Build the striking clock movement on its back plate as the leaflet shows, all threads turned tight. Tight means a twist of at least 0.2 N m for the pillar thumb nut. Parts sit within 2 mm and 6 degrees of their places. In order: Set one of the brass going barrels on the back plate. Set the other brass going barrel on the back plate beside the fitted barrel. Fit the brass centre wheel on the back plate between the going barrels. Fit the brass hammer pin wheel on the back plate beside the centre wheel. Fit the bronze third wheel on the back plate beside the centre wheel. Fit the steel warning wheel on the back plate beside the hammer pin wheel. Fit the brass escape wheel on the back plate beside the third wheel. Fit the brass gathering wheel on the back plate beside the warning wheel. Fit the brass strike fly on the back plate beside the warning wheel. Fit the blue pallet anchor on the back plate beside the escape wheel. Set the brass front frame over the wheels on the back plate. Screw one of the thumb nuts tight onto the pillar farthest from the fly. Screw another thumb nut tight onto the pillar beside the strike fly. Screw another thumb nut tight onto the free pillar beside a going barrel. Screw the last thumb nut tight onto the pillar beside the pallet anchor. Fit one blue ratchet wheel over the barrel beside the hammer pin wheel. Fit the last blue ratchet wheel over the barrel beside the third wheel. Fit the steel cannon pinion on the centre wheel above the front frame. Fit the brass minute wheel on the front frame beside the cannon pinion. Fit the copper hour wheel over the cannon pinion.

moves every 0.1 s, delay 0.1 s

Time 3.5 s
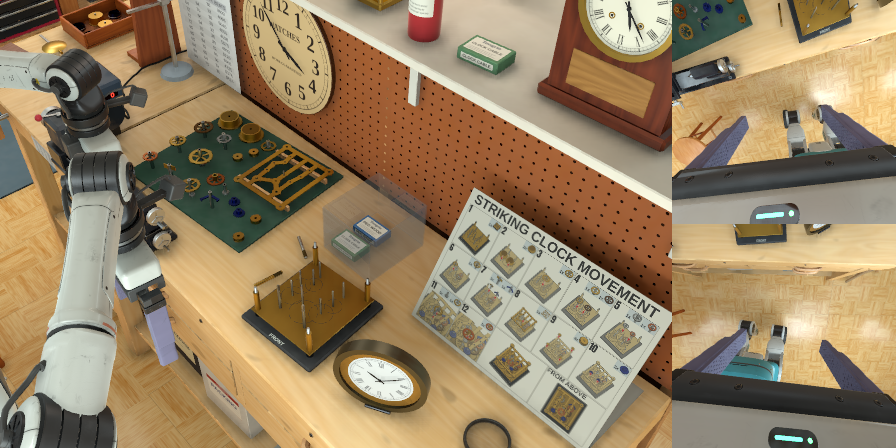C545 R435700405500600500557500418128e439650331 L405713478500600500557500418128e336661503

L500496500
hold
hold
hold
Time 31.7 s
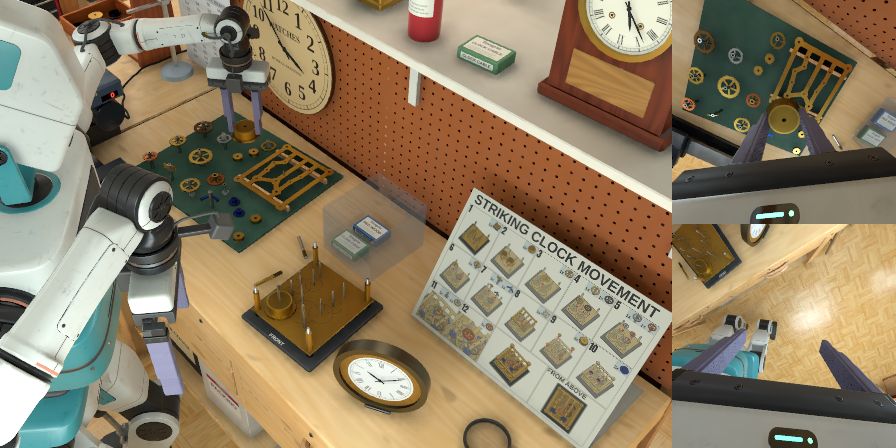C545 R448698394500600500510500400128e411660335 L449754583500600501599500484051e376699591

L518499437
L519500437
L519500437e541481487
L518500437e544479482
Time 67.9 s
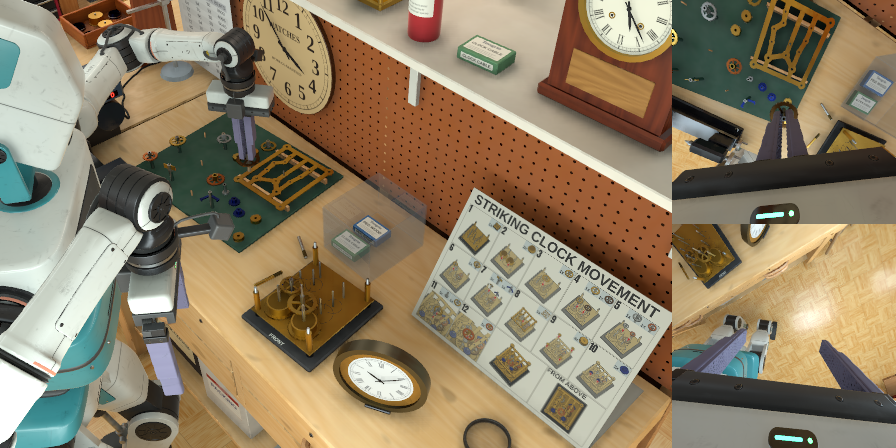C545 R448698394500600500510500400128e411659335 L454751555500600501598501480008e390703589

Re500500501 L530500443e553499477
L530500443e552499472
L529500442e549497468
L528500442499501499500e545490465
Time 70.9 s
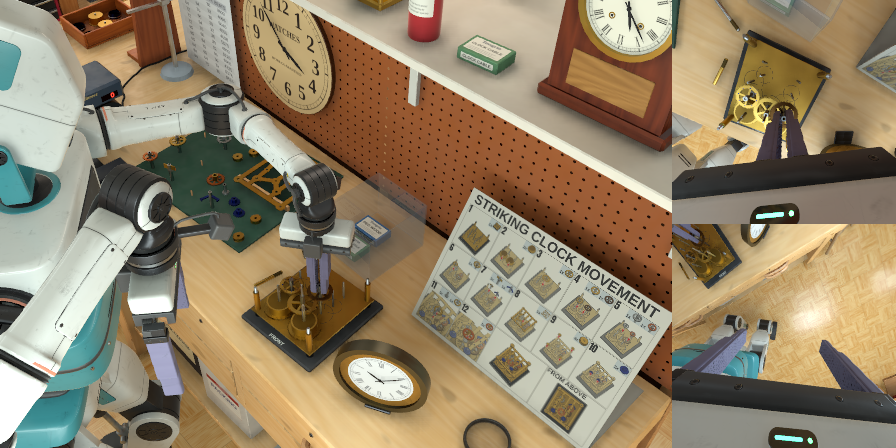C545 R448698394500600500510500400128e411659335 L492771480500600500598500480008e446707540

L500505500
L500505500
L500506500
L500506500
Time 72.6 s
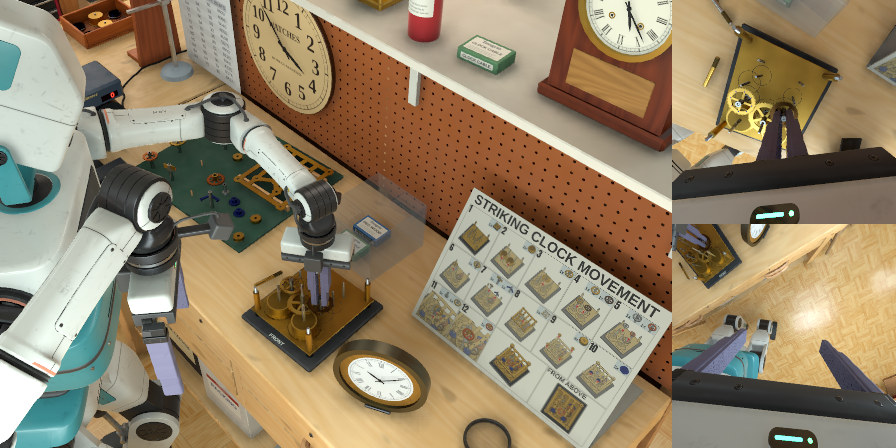C545 R448698394500600500510500400128e411659335 L492780480500600500598500480008e446711540

L500501500500500500507
hold
hold
hold
hold
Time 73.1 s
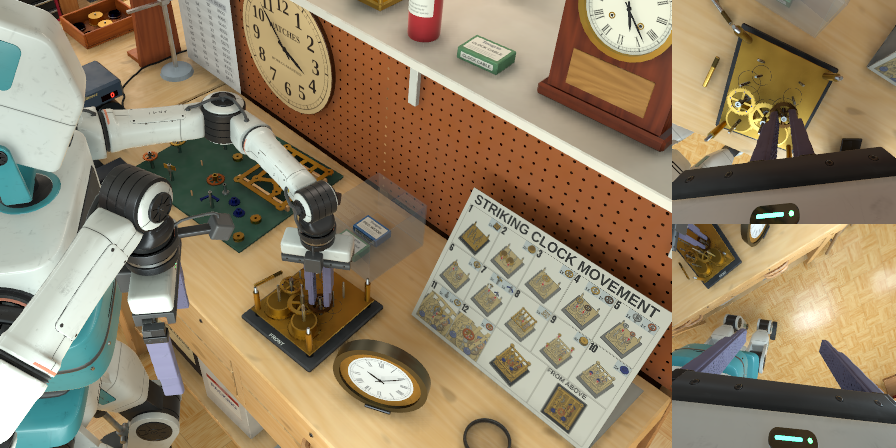C545 R448698394500600500510500400128e411659335 L492780480500600500598500480015e446711540

hold
hold
L500488500
L500475500500500500510
L500462500
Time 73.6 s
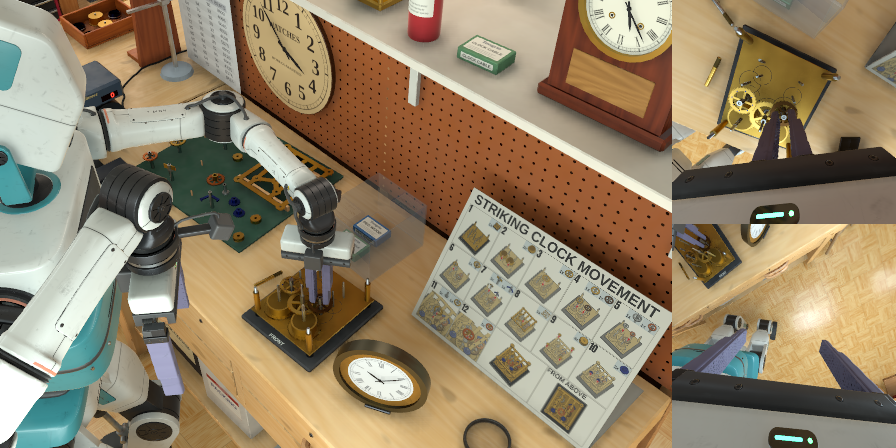C545 R448698394500600500510500400128e411659335 L492777480500600500598500480015e446711540

L498457503
L491463521
L482476542
L476488554
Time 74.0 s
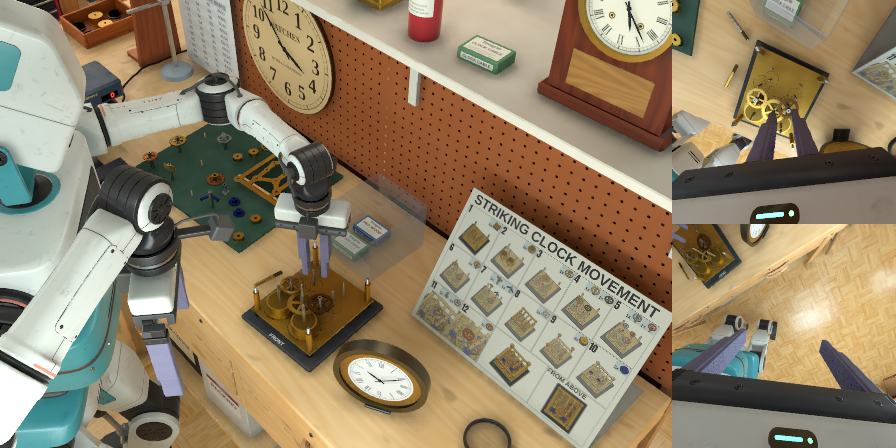C545 R448698393500600500510500400128e411659335 L489761486501600500598499479025e445703543

L474496558
L473500558
L473501558
L473501559
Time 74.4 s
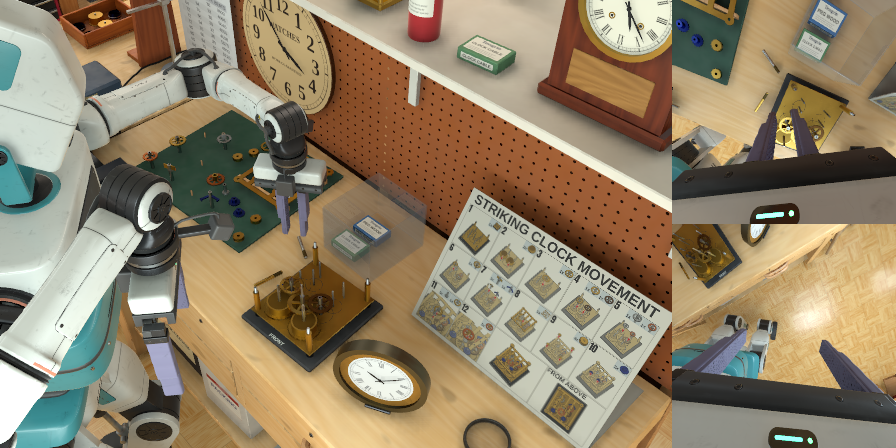C545 R448698394500600500510500400128e411659335 L478759511501600500598499480025e431702565

L474501559
L474501558
L474500558
L473500558
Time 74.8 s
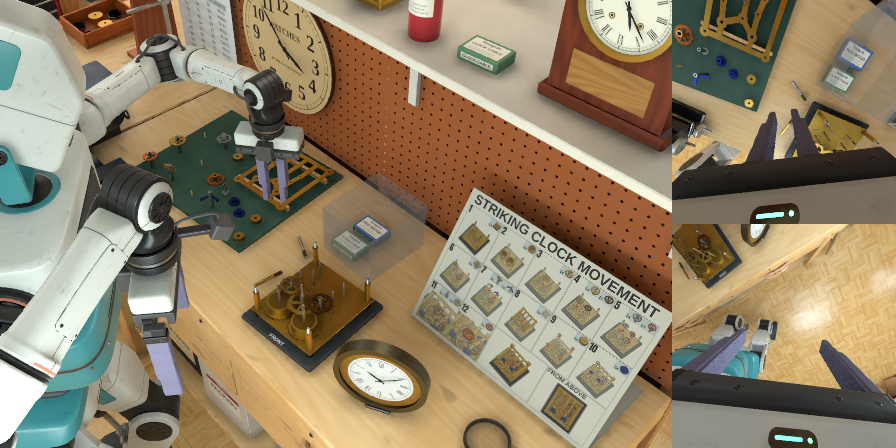C545 R448698394500600500510500400128e411659335 L467759536501600499598499480025e411704581

L473500558
L474500557
L475501557
L474501558
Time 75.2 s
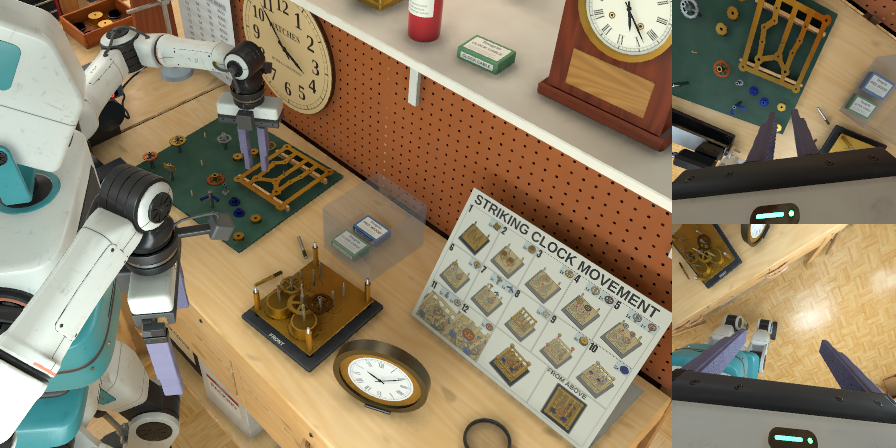C545 R448698394500600500510500400128e411659335 L455759561501600499598499479025e389704590

L474501558
L474503558
L475505557
L475508557
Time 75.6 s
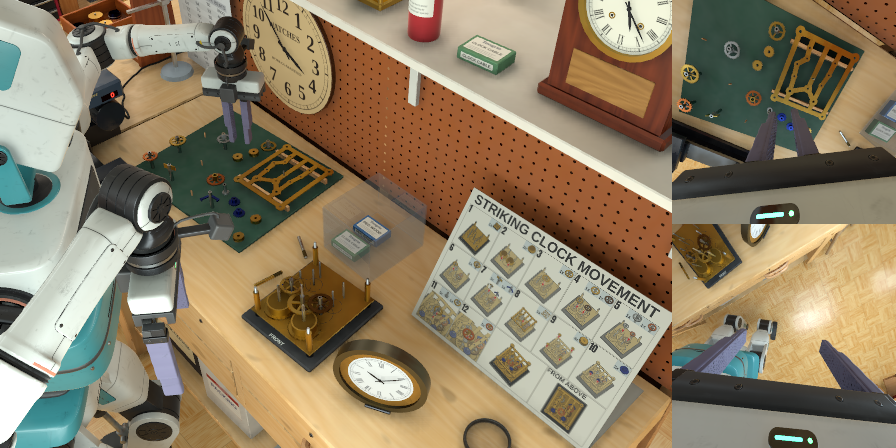C545 R448698394500600500510500400128e411659335 L444760587501600499598499480025e371703591

L475512556
L475517554
L477523551e490502499
L482529541
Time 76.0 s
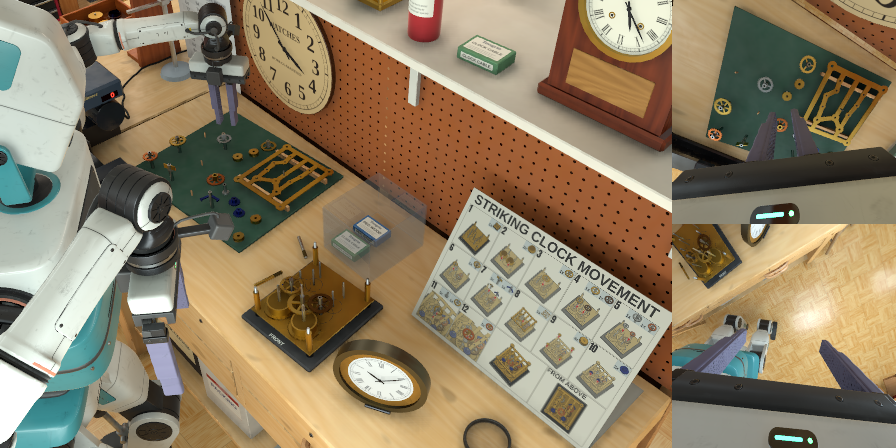C545 R448698394500600500510500400128e411659335 L433766611500600499598500480025e361702590

L488533528
L493529515
L497523506
L500513502
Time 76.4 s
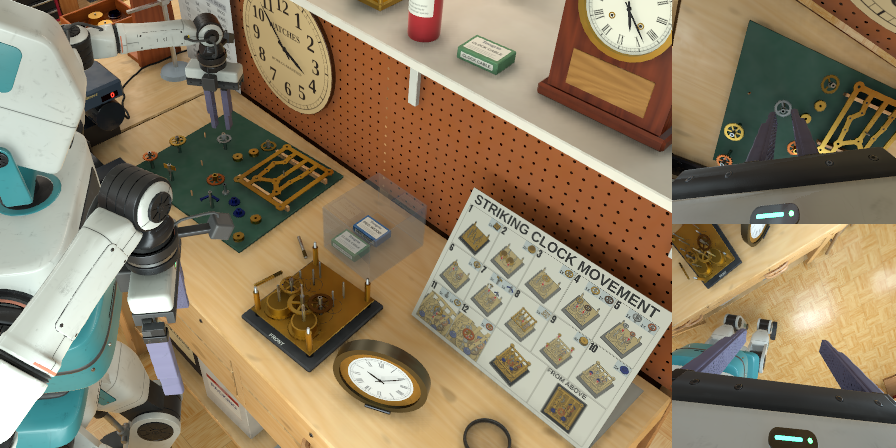C545 R448698394500600500510500400128e411660335 L428779621500600499598500480025e360702590

hold
hold
hold
hold
L500505500
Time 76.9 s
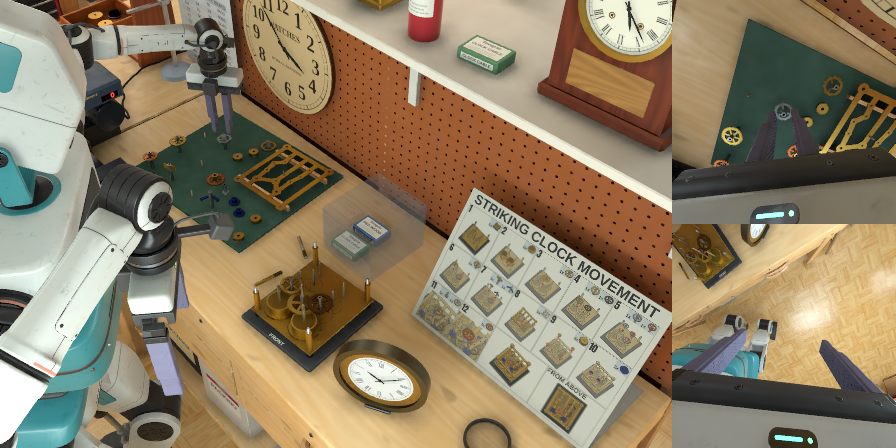C545 R448698394500600500510500400128e411660335 L428781622500600500598500480025e360702590

L499510500
L499511500
L500508500
L501504500
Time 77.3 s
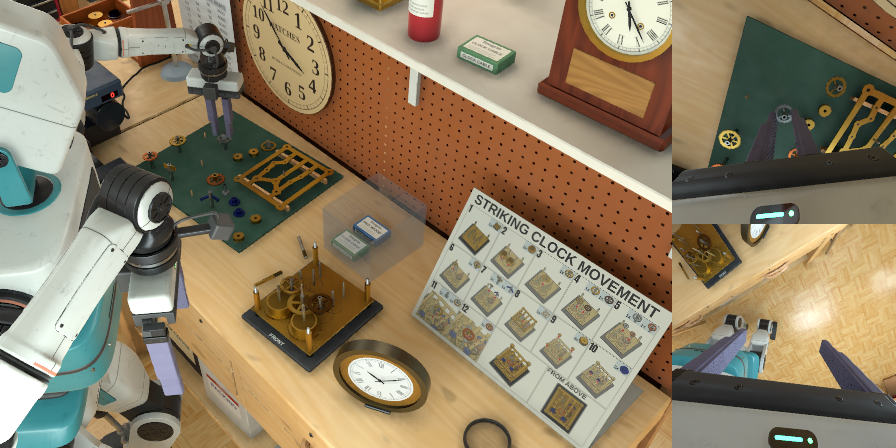C545 R448698394500600500510500400128e411660335 L428785622500600500598500480025e361703590

hold
L500500500
L500500500500500500475
hold
hold
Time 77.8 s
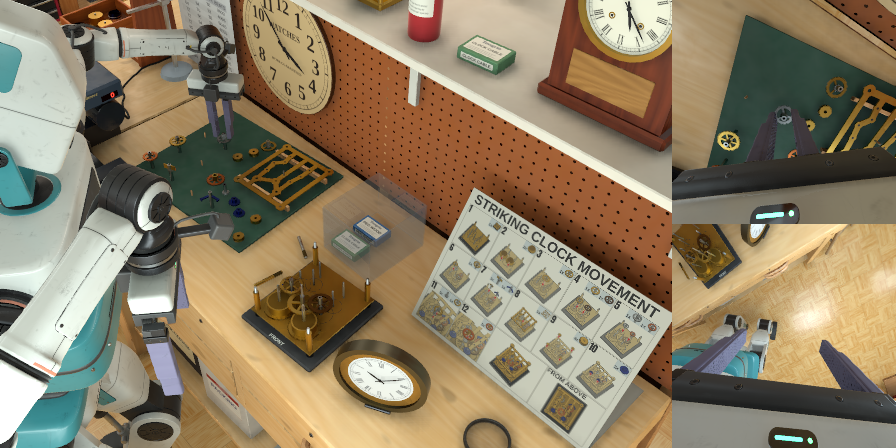C545 R448698394500600500510500400128e411660335 L428785622500600500598500480025e361703590

hold
hold
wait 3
L500488500
L500475499
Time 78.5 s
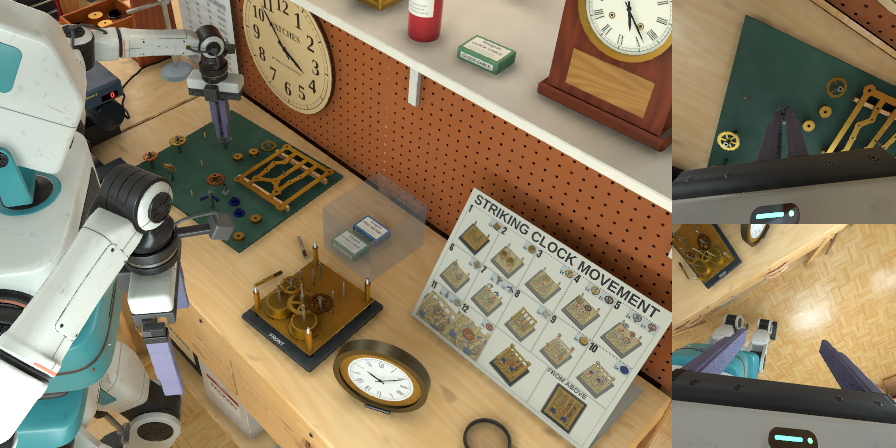C545 R448698394500600500510500400128e411660335 L428785622500600500598500480008e361703590

L500462498
L503456493
L512461476
L521472457
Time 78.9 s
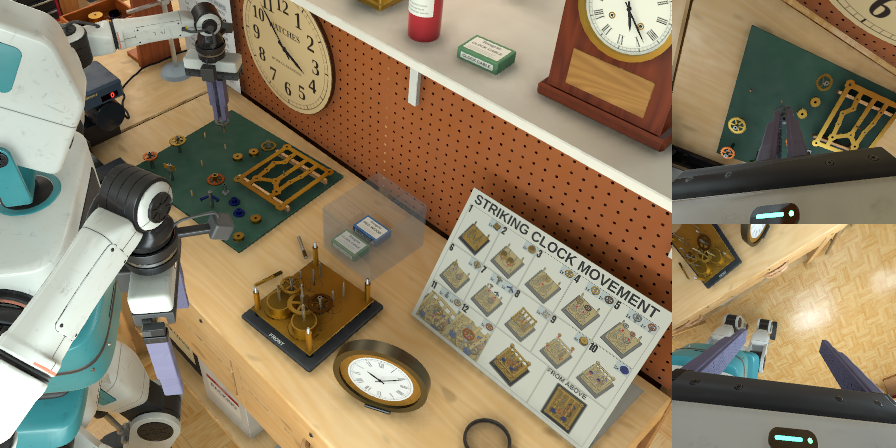C545 R448698394500600500510500400128e411660335 L429768619501600500598499480008e359702590

L527483446
L528492442
L528498441
L529500442
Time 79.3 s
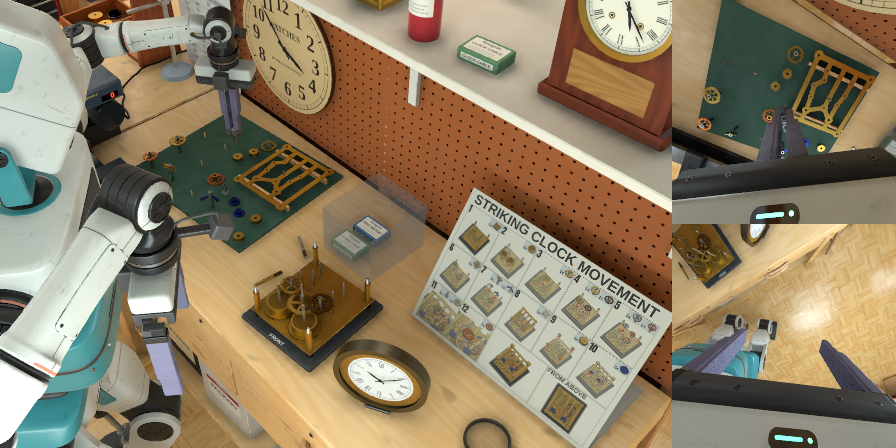C545 R448698394500600500510500400128e411660335 L441762596500600501598500480008e365702591

L529501442499501500500
L529500441
L528500441e543505496
L528500442e545502493
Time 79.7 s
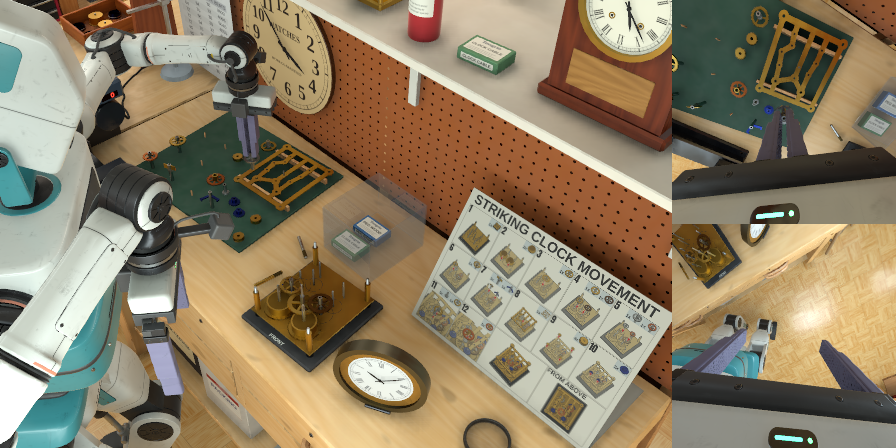C545 R448698394500600500510500400128e411660335 L453762570500600501598500479008e380706591

L529500442
L529500442
L529500442
L528500442
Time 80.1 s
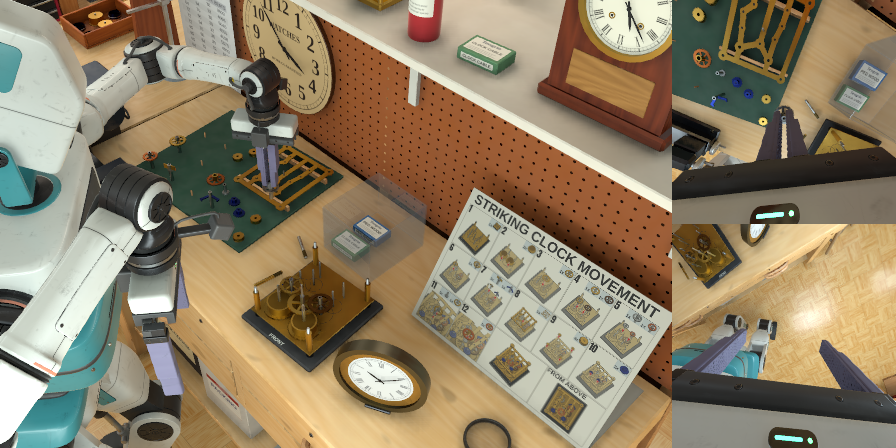C545 R448698394500600500510500400128e411660335 L466762545500600500598500479008e401707586

L528500442
L529500442
L528500443
L526500445500501499500e539497460
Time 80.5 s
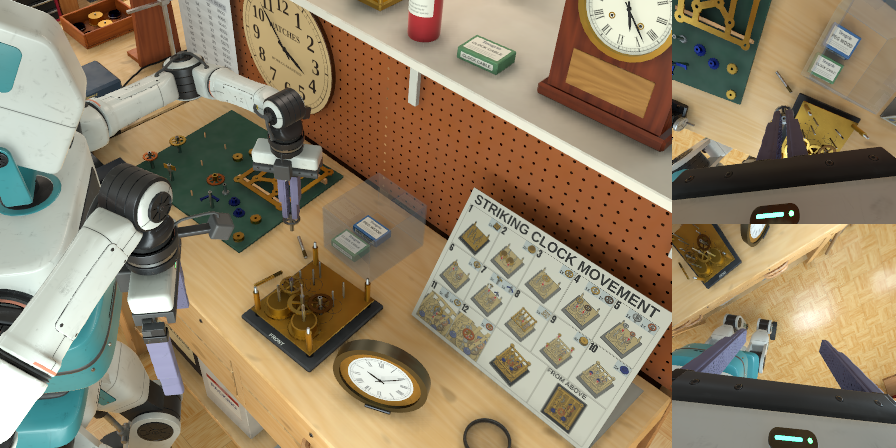C545 R448698394500600500510500400128e411660335 L478762520499600500598501479008e423709573

L523501452e530496465
L519502462
L512507477
L506510490
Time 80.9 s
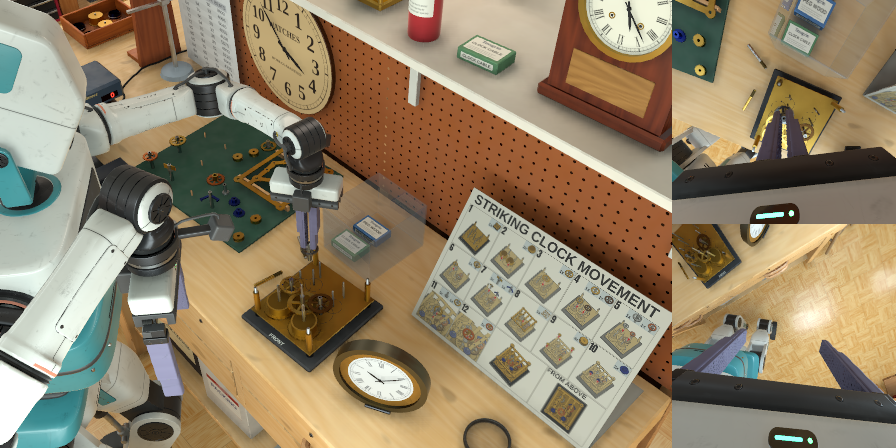C545 R448698394500600500510500400128e411660335 L487762501500600501598501478008e437708557

L501509498
hold
hold
hold
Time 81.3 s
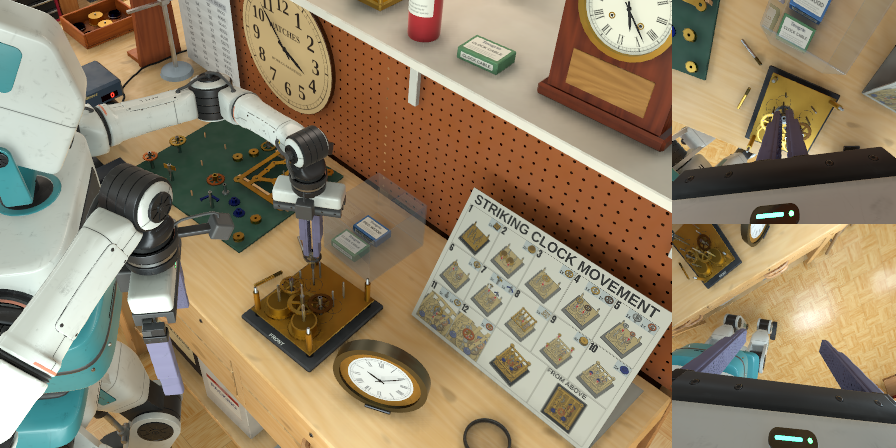C545 R448698394500600500510500400128e411660335 L488765499500600500598500478008e439709555

hold
L500501501
L500503501
L500505500
L500506500
L500505500
